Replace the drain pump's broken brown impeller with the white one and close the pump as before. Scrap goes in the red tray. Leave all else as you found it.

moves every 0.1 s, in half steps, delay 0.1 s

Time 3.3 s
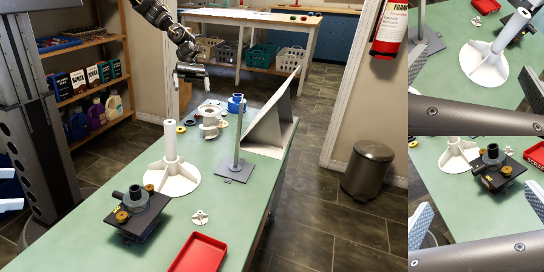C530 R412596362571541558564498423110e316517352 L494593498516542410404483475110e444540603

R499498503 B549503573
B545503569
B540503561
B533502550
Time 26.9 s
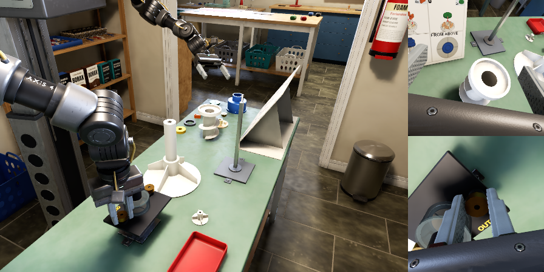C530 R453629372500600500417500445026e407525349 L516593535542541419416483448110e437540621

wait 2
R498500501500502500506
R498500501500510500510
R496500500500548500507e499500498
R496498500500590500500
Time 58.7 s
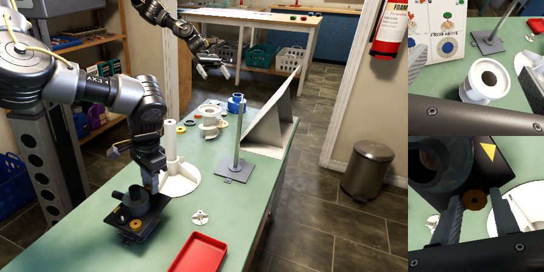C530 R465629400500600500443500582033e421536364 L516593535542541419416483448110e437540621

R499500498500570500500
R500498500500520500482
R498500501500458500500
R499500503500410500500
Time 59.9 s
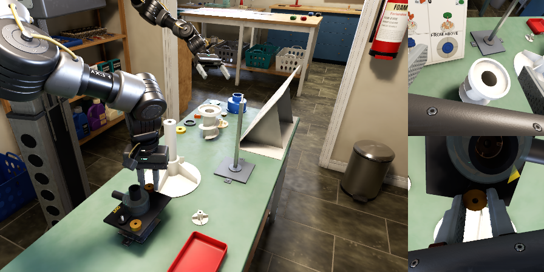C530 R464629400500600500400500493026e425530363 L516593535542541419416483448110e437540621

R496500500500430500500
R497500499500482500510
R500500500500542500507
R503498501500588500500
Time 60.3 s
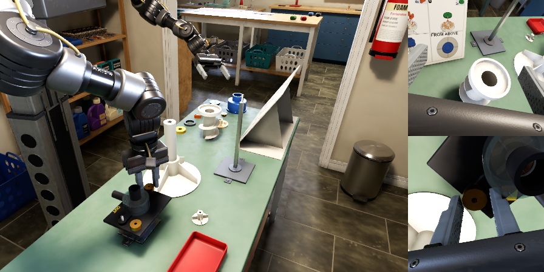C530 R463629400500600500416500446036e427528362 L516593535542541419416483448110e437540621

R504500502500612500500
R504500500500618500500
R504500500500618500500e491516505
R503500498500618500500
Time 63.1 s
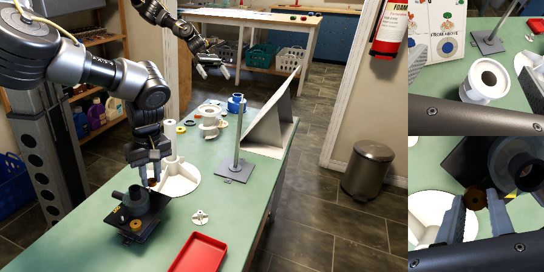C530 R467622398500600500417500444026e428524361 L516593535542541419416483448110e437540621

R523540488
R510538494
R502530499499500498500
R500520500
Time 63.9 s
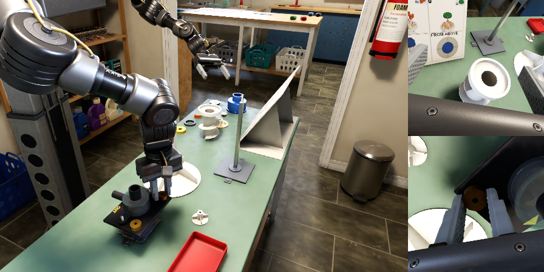C530 R473632395500600500417500444026e431529366 L516593535542541419416483448110e437540621

hold
R500500500500500500511
hold
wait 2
R499490498499498498500
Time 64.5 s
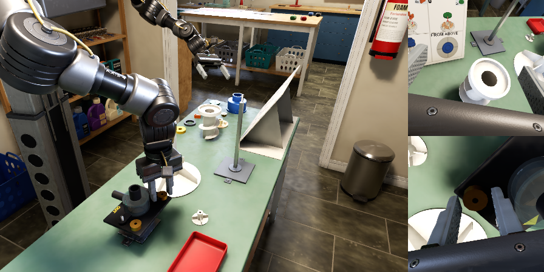C530 R473632395500600500417500444037e431529366 L516593535542541419416483448110e437540621

R499470498495496496500
R497446495489490490504
R495428491484484481500e486458462
R488420488479480477503
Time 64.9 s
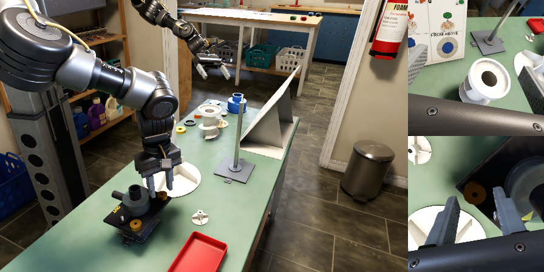C530 R473626395504600496419501441041e430526363 L516593535542541419416483448110e437540621

R481418483478478476500
R472424480478476476503
R463432473478476476500
R458456472479478477500
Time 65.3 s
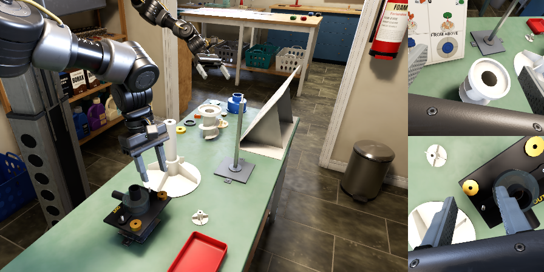C530 R469610392522596484430504429047e425517354 L516593535542541419416483448110e437540621

R456492473481480479500
R464522482483482482505
R478534487486486485500
R491536493487488487500e442524488
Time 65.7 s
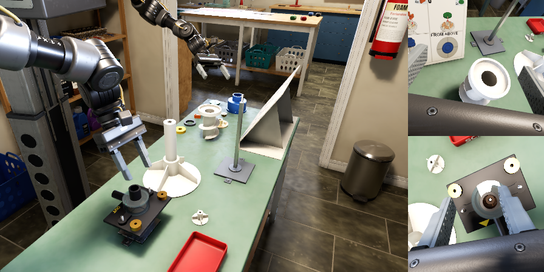C530 R461606387539589476441504419052e413517348 L516593535542541419416483448110e437540621

R497538495488490488500e455524494
R497540495490490487500e473524502
R500540496489488486500
R501540495487488487500
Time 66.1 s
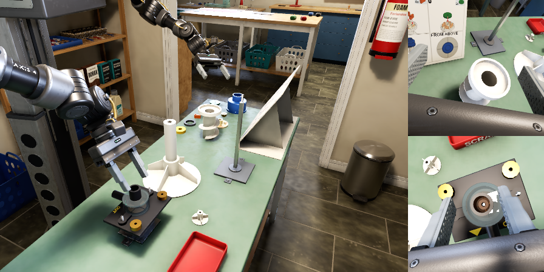C530 R460614386548583472448502415052e404521347 L516593535542541419416483448110e437540621

R504534495491490489500
R503528498
R502518499
R501508502
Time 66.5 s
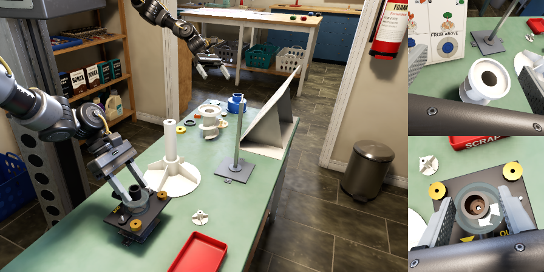C530 R460621385556578471453500412052e406526350 L516593535542541419416483448110e437540621

hold
R500500500500500500473
hold
hold
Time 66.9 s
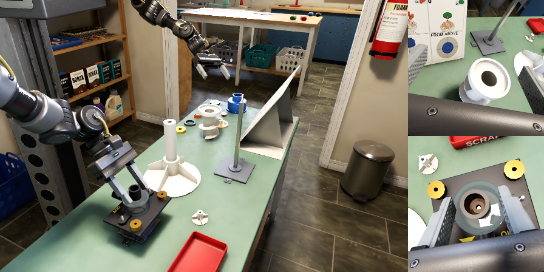C530 R460622385556578471453500412052e407527350 L516593535542541419416483448110e437540621

hold
hold
hold
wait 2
R500482500
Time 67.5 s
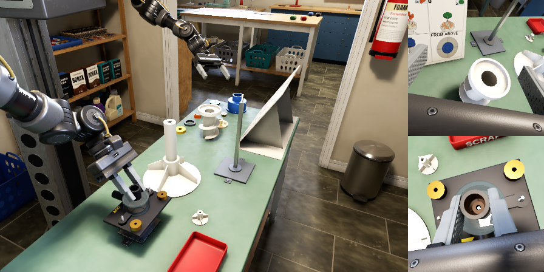C530 R460622385556578471453500412029e407527350 L516593535542541419416483448110e437540621

R500464500
R496450498
R487446494
R463446480
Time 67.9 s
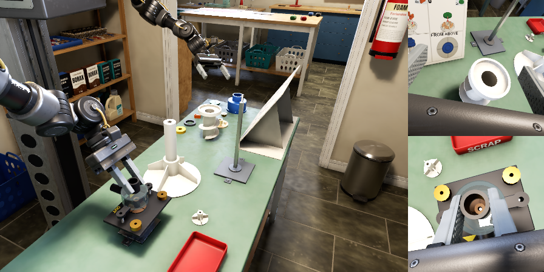C530 R459615384556578471453500412029e405524348 L516593535542541419416483448110e437540621

R434454467
R412476454
R407500449e425494484
R409528449
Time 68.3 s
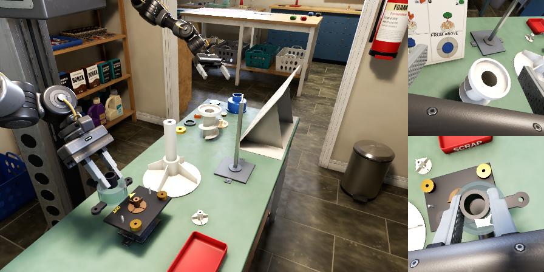C530 R446607378556578471453500412029e396518343 L516593535542541419416483448110e437540621

R417554454
R436578466
R452592475e482546520
R470594485
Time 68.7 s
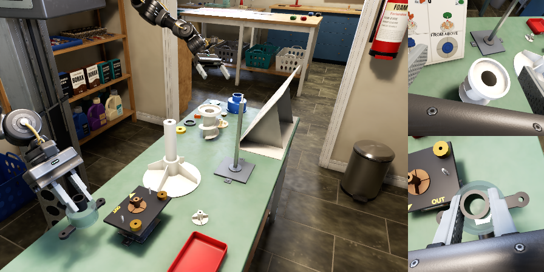C530 R430619369556577471454500411029e386520342 L516593535542541419416483448110e437540621

R478590490
R489574497
R496558498
R500540500
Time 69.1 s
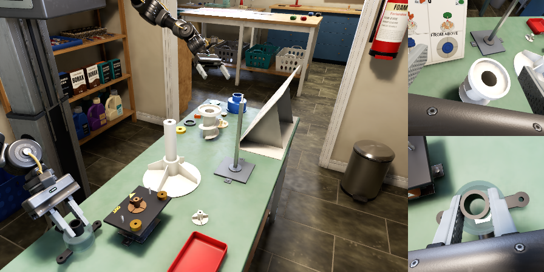C530 R427637367556577471453500412029e385531348 L516593535542541419416483448110e437540621

R500526500
R498514501
hold
hold
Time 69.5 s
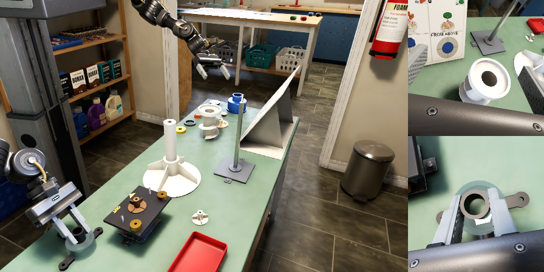C530 R427642367556577470453500412029e386535351 L516593535542541419416483448110e437540621

hold
R500500500500500500523
hold
hold
hold
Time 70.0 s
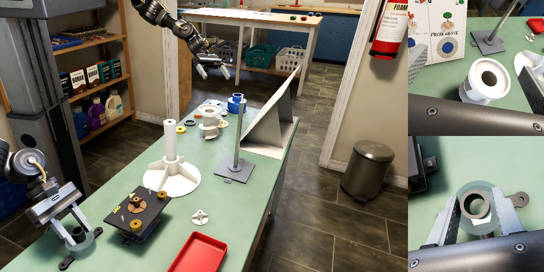C530 R427642367556577471453500412046e386535351 L516593535542541419416483448110e437540621

R500496500
R500478500
R503456501500500500494
R510426506499500498500
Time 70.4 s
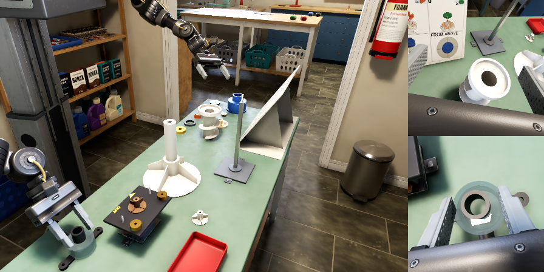C530 R427640367556577471453500412052e386534350 L516593535542541419416483448110e437540621

R523408512498500497489e500452472
R548410525
R569428538499500498495
R589458547498500497500
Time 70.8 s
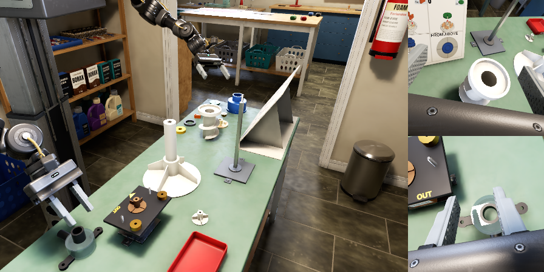C530 R431624370557577470453500412041e386525345 L516593535542541419416483448110e437540621

R597488549498500497497
R592514550
R582524544499500498500
R563530535
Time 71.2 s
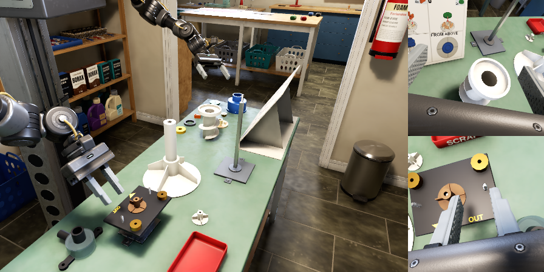C530 R450620380558575469453500412033e395529348 L516593535542541419416483448110e437540621

R542532524501500497500
R521530511
R505524504
R497514499
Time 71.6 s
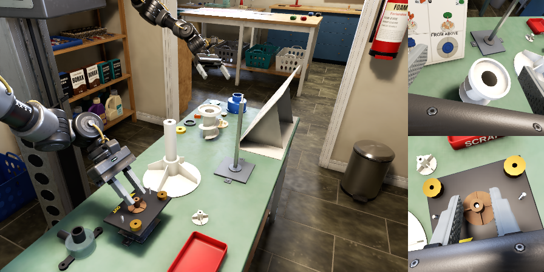C530 R460626385559574469453500412033e401535354 L516593535542541419416483448110e437540621

hold
hold
R500500500500500500474
hold
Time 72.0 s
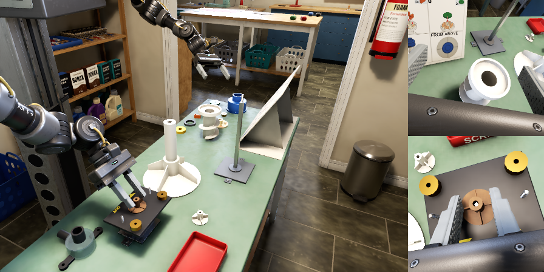C530 R459628385559574469453500412033e401536354 L516593535542541419416483448110e437540621

hold
hold
hold
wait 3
R500486500e507490496
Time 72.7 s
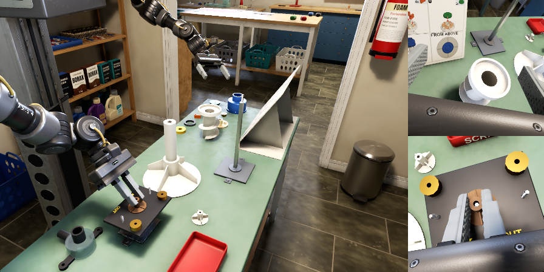C530 R459628385559574469453501412015e401536354 L516593535542541419416483448110e437540621

R500474500
R500460500
R500454500
R505454497
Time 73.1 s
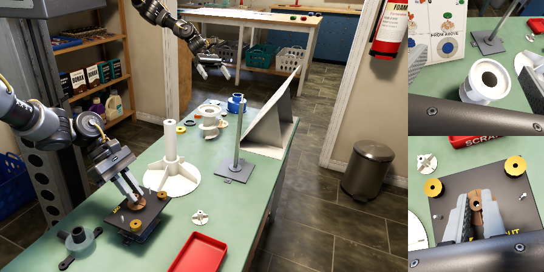C530 R459624385558575470453501412015e402533353 L517593534542542419416483448110e437540621

R514462492
R539486475
R564506455500502500500
R579524441
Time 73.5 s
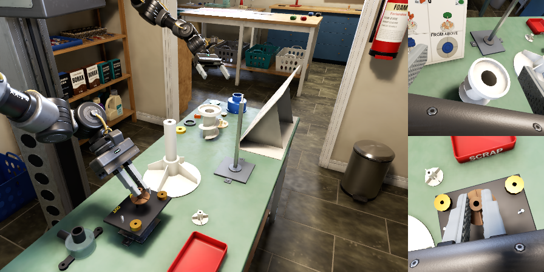C530 R465618382560574468453500412015e401529350 L516593535542541419416483448110e437540621

R583532439501502502500
R583536439501502502500
R584538441500502500500
R580540443500502500500
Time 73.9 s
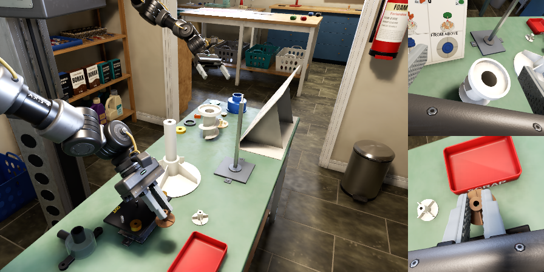C530 R482625369559574468451500413015e406529351 L516593535542541419416483448110e437540621

R576540448500502500500
R564538455500502500500
R550532466500502500500
R531524477
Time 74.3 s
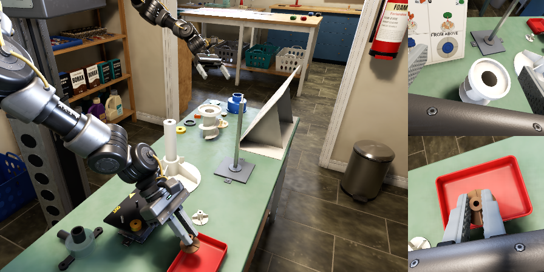C530 R497633359558575467450501413015e415534359 L516593535542542419416483448110e437540621

R520518486
hold
R502504499
hold
